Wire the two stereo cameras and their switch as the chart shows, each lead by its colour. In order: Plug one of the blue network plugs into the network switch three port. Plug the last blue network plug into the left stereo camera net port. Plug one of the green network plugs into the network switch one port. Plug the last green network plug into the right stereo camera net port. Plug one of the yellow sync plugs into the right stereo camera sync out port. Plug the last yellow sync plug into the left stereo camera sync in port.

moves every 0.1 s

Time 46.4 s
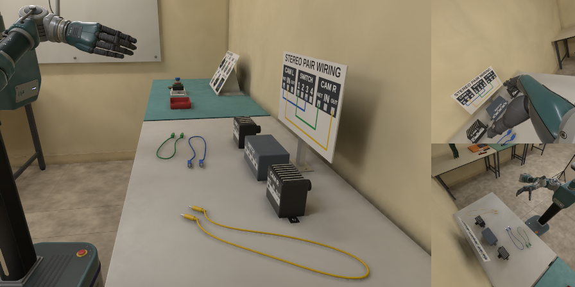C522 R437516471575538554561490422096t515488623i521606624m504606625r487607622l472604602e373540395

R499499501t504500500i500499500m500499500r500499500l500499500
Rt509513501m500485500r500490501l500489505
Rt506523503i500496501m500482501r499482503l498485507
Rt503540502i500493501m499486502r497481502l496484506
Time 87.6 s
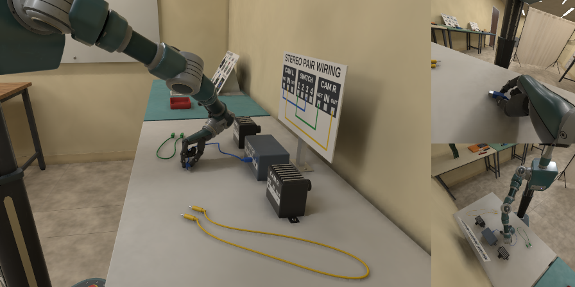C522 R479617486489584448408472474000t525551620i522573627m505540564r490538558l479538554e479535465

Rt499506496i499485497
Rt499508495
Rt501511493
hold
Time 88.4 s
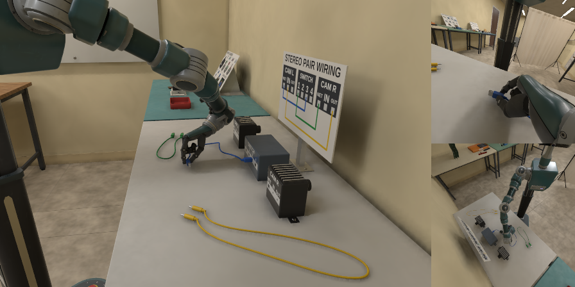C522 R479613487490585448408473474000t526552618i521572627m505540564r490538558l479538554e482532463

R499476509503493493500
R499476513505490490500e513474501
R499478515506488488500
R500481515507487488500
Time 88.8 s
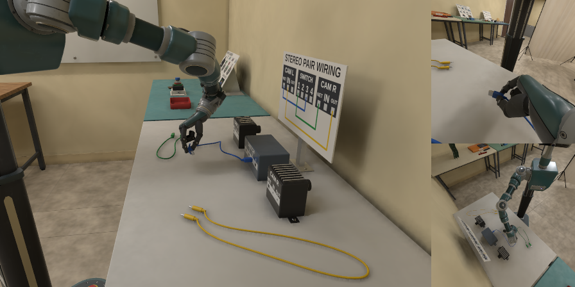C522 R481604493511588455410489457000t526552618i521572627m505540564r490538558l479538554e488522462

R499485515507487489500
R500487515508487489500
R500489515509487489500
R501491515510487489500
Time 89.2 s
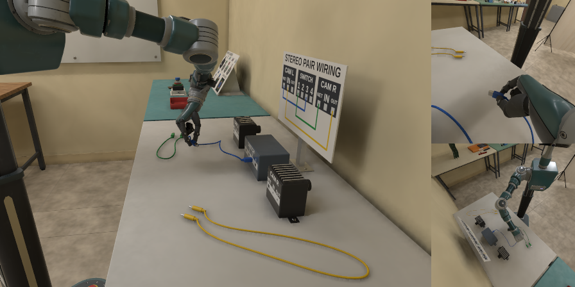C522 R482599500533590470420509441000t526552618i521572627m505540564r490538558l479538554e490514463

R501493515510487489500
R501494514510487490500
R501495514510487491500
R501496514511487492500
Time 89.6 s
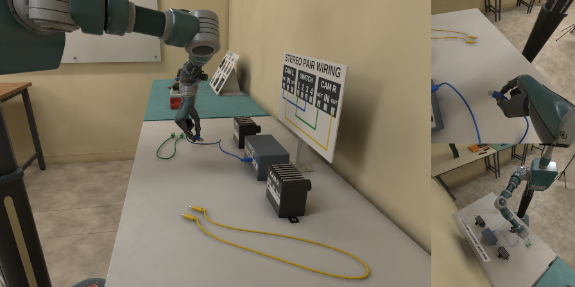C522 R484597506547587488433527431000t526552618i521572627m505540564r490538558l479538554e491509464

R501498513512487492500
R502498513512487492500
R502498513512487493500
R502499514513487494500
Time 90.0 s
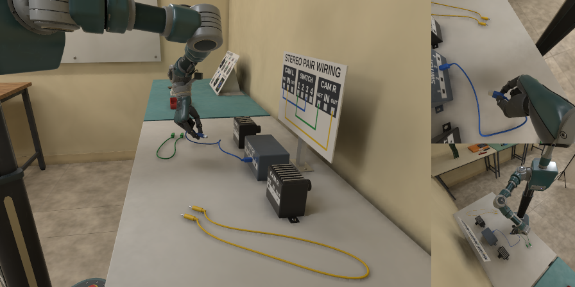C522 R485596513557581516453548426000t526552618i521572627m505540564r490538558l479538554e492505463

R502500514513487494500
R503501514513487495500
R503501514513487495500
R503501514514487496500
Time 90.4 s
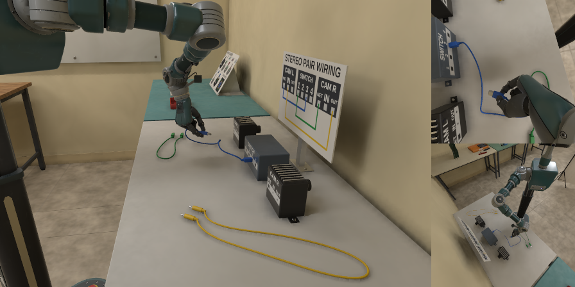C522 R487596521557571542471565430000t526552618i521572627m505540564r490538558l479538554e494504460

R503502514514487497500
R504502515514487498500
R504503516514487498500
R505504517514486498500
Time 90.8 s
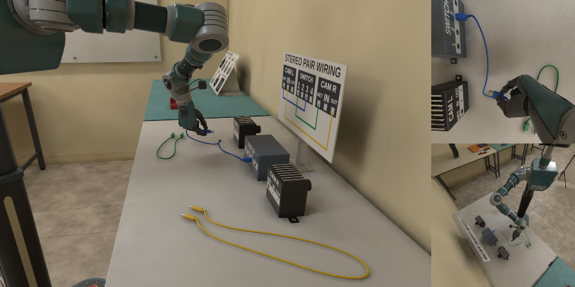C522 R489597528549558565485579441000t526552618i521573627m505540564r490538558l479538554e496505454

R505505518514486499500e503505488
R506507519514487500500e502506490
R507509520514487501500
R509511521513488501500
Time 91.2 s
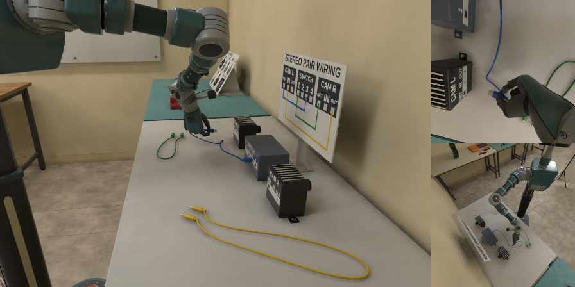C522 R492600538534543584494590456000t526552618i521572627m505540564r490538558l479538554e496508450

R512511521510490501500
R514509516506494501500
R515505511
R510502505
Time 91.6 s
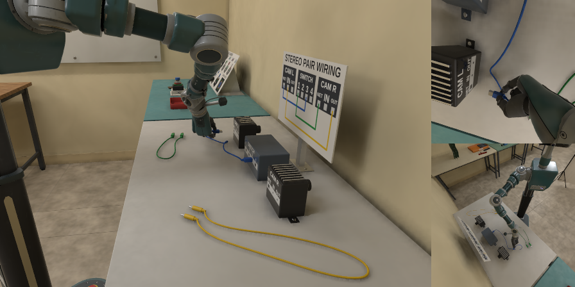C522 R497604544528537589496593463000t526552618i521572627m505540564r490538558l479538554e496512450

hold
R500500500
hold
hold
hold
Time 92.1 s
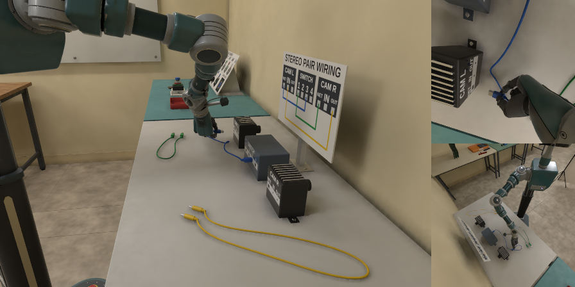C522 R498604544528537589496593463000t526552618i521572627m505540564r490538558l479538554e495512450

R508500501499500496500
R517500502499500494500e499497505
R519500502499500494500e499497505
R516500502500500495500e499498504
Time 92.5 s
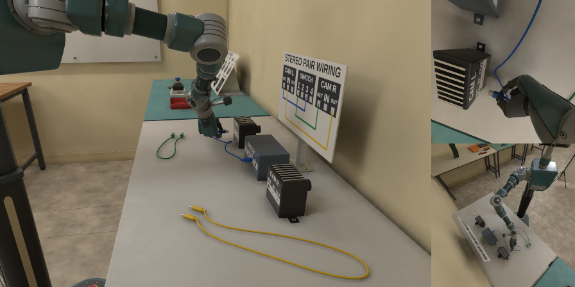C522 R503604545529536588501592462000t526552618i521572627m505540564r490538558l479538554e495511452

R512500501e499499503
R508499501e499499503
R506499501e499499502
R504499501e499500502
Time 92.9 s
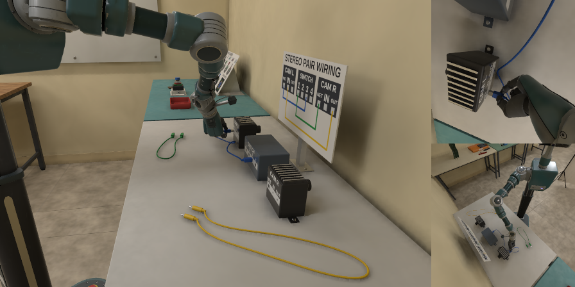C522 R509604546530535589504592462000t526552618i521572627m505540564r490538558l479538554e495511453

R503500500
R501499500
hold
R500499500
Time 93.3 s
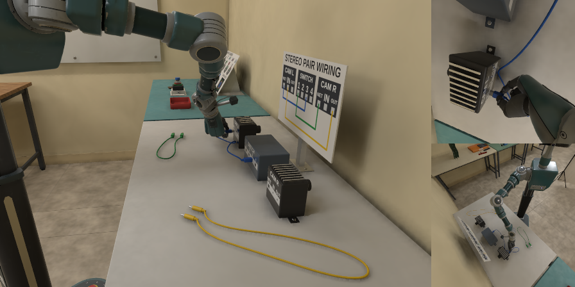C522 R510604546530535588504592462000t526552618i521572627m505540564r490538558l479538554e495511453

hold
hold
R501499501497500499500
R501499502495500499500
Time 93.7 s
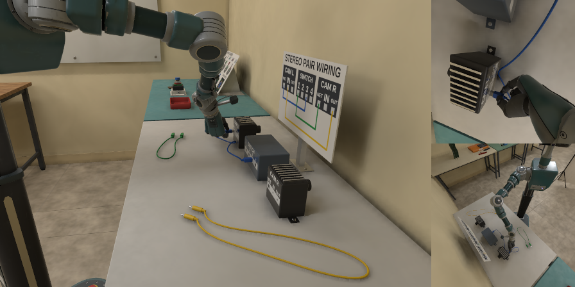C522 R510605546531537588504591460000t525552618i521573627m505540564r490538558l479538554e495510454

R502499502498500499500
R503499501502500500500
R505499499505500501500
R505499500506500500500
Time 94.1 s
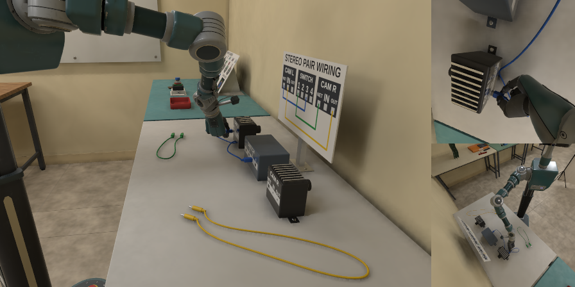C522 R511604546530535589503593462000t525552618i521573627m505540564r490538558l479538554e495510454

R504499500503500499500
R503498501498500499500
R503498503494500498500
R503498503493500498500
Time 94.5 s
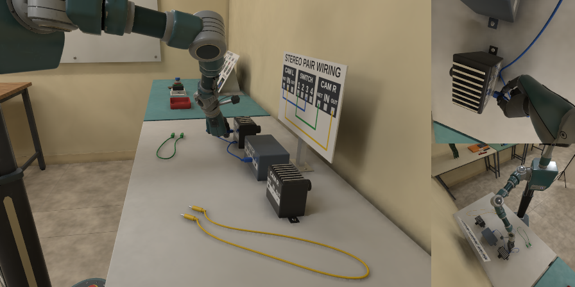C522 R511605546530538587504591459000t525552618i521573627m505540564r490538558l479538554e494510455

R502498502497500499500e499500503
R503498500502500500500t499502501e501507494
R503500499506500500500t499502502
R503499499507500500500t499507499
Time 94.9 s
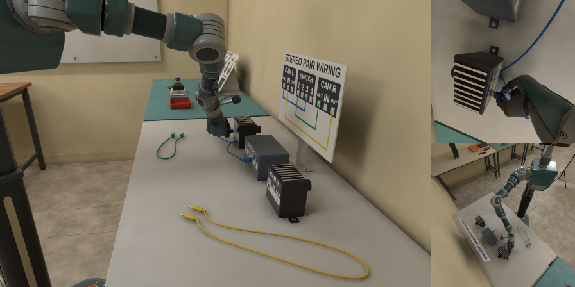C522 R512605546530535589504592462000t524549621i521571627m505540564r490538559l479538554e494511454

R501499500503500500500t499509498
R501498500498500499500t499511495
R501498501497500498500
hold
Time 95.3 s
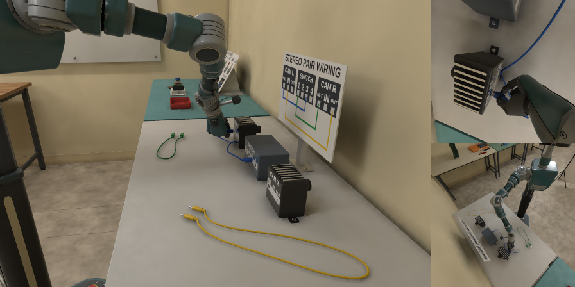C522 R512605547530536588504592461000t523551621i521572627m505540564r490538558l479538554e495512453

hold
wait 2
Rt496492502i500516500
Rt494488502i499518500
Rt493484502i499518499
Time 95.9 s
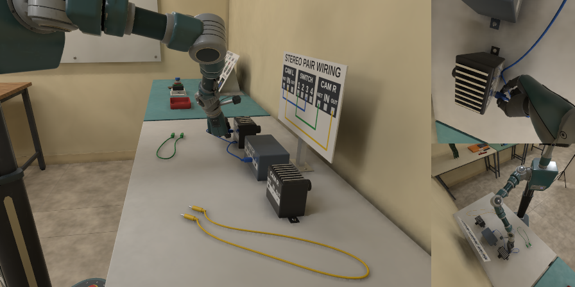C522 R513604546531536588504592461001t520546622i520584628m505540564r490538558l479538554e495511453

Rt499495501i500509499
Rt502504500i501500499
R498499500t504508499
hold
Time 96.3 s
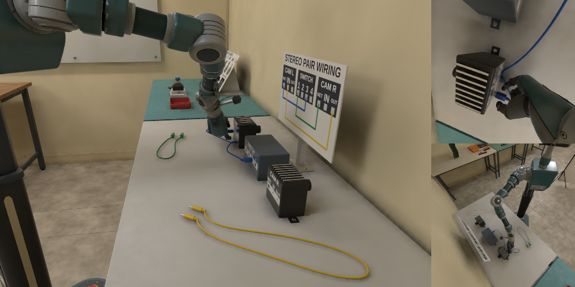C522 R513604547530536588505592461007t519543623i521590626m505540564r490538558l479538554e495511453

Ri500498499
hold
Rt500501500
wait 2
R497499500496501500500
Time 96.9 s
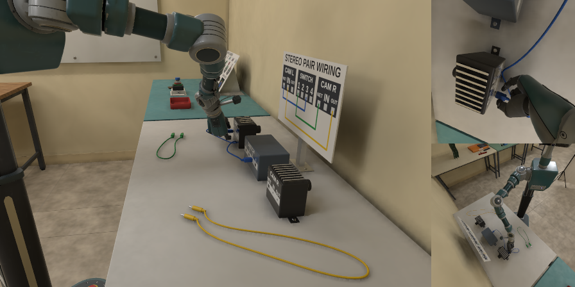C522 R513605547530536588505592460002t520546622i521588625m505540564r490538558l479538554e495511453

R496499501492502500500
R495498503487503500500
R494498503484504500500e491497523
R494498503482504500500e489500524
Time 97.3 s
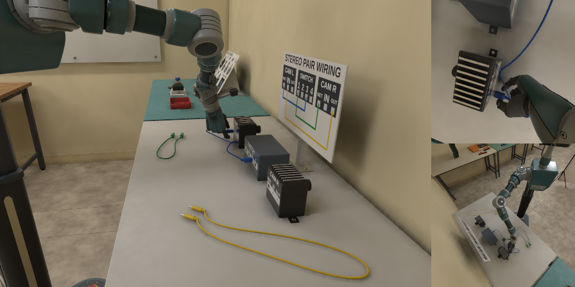C522 R512605547534550580503584446002t520546622i521588625m505540564r490538559l479538554e492508461

R494499502481504500500
R495498503481504499500
R495498504481505499500
R495499504482505500500
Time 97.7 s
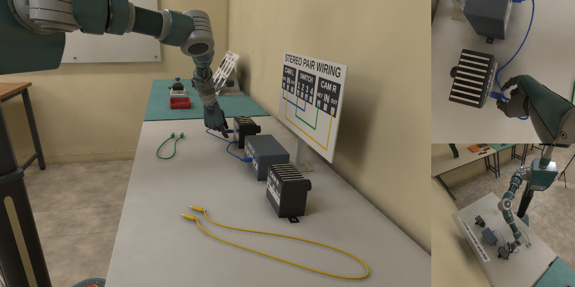C522 R510605548538572558499564423002t520546622i521588625m505540564r490538559l479538554e486509472

R495499504483504500500
R496500502486503500500
R497500501490502500500
R498499500495501499500
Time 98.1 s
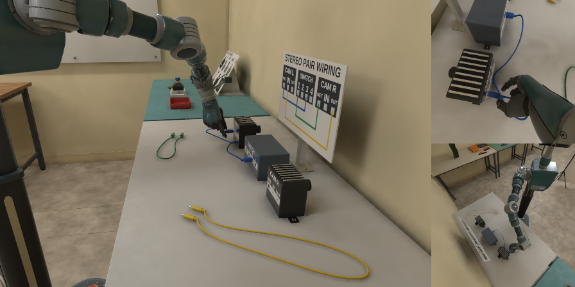C522 R509606548540581544496549413002t520546622i521588625m505540564r490538559l479538554e477512482

R497499500498501499500
R498500500
hold
hold
hold
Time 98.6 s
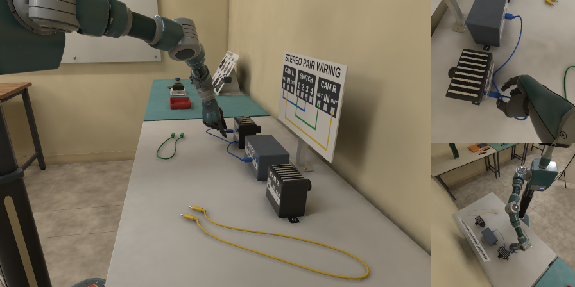C522 R509606549540581542495548412002t520546622i521588625m505540564r490538559l479538554e475513484

R497499500
R496499500
R496499500
hold
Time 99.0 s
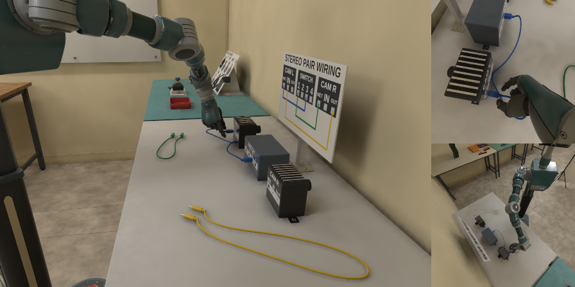C522 R508606549541581542495548412002t520546622i521588625m505540564r490538559l479538554e475513484

hold
hold
Rt502509495i500485500
hold
Ri500487500
